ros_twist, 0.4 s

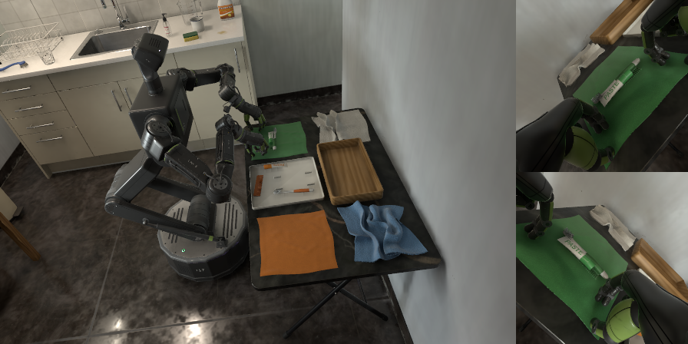R 397 -74 17, 3 -1 -100, 98 20 3, 26, tips 15 27 124, 24 67 125, 6 68 125, -10 40 66, -21 39 60. L 387 121 17, 3 0 -100, -98 20 -3, 27, tips 15 -26 125, 24 -68 126, 7 -68 125, -10 -41 66, -22 -39 60. Base. Camera 547 -1335 1029, -10 74 -66, 99 0 -15

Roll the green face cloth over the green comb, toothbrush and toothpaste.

right_twist: {linear: {x: 0.000, y: 0.002, z: -0.002}, angular: {x: 0.00, y: 0.00, z: 0.00}}
right_gripper: {position: 0.026}
right_thumb: {thumb_x: 0.000, thumb_y: 0.000, thumb_z: 0.000}
right_index: {index_x: 0.000, index_y: 0.000, index_z: 0.000}
right_middle: {middle_x: 0.000, middle_y: 0.000, middle_z: 0.000}
right_ring: {ring_x: 0.000, ring_y: 0.000, ring_z: 0.000}
right_little: {little_x: 0.000, little_y: 0.000, little_z: 0.000}
left_twist: {linear: {x: 0.000, y: -0.001, z: -0.006}, angular: {x: 0.00, y: 0.00, z: 0.00}}
left_gripper: {position: 0.027}
left_thumb: {thumb_x: 0.000, thumb_y: 0.000, thumb_z: 0.000}
left_index: {index_x: 0.000, index_y: 0.000, index_z: 0.000}
left_middle: {middle_x: 0.000, middle_y: 0.000, middle_z: 0.000}
left_ring: {ring_x: 0.000, ring_y: 0.000, ring_z: 0.000}
left_little: {little_x: 0.000, little_y: 0.000, little_z: 0.000}
cmd_vel: {linear: {x: 0.000, y: 0.000}, angular: {z: 0.000}}
